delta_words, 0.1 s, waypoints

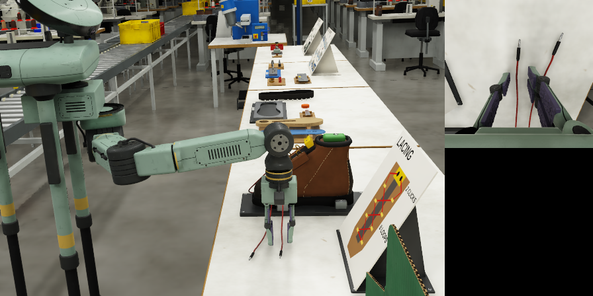R 112 616 1269, 0 100 0, -100 0 10, 34. Base. Camera 647, -1 29 96, 100 5 0

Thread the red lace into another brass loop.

R right 1 down 3 near 6 cw 2 close 18 B500500500
